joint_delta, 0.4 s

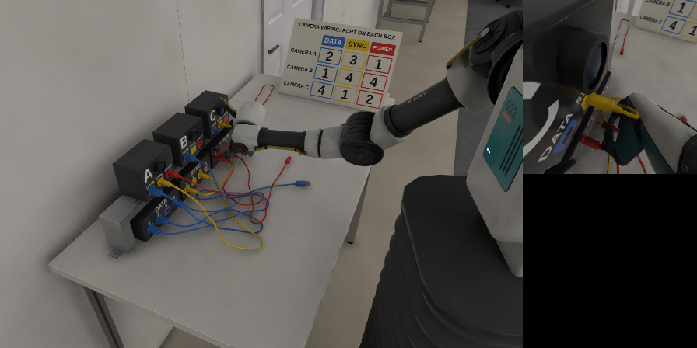R joints 30 23 51 -6 -65 112, 552 -535 19, 47 10 -87, -29 -92 -27, 1, tips 17 34 106, 18 56 109, 7 44 66, -10 42 59, -21 41 53. Torso joints 452. Base. Camera 356 435 722, 8 -78 -62, -99 -11 1

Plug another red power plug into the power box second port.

R464505554509478507499t501504498i501495497m500500500r500500500l500500500 B500500500
